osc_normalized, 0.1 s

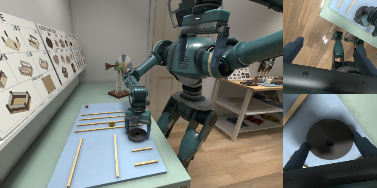R 414 102 811, 1 0 -100, -71 71 0, 94. L 332 301 1177, 0 -1 -100, 0 -100 1, 110. Base. Camera 665 569 1209, -46 -82 -34, -88 48 4

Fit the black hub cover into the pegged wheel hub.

[0.000, 0.000, 0.019, 0.000, 0.000, 0.000, -0.54, 0.000, 0.000, 0.000, 0.000, 0.000, 0.000, -1.00, 0.000, 0.000, 0.000]
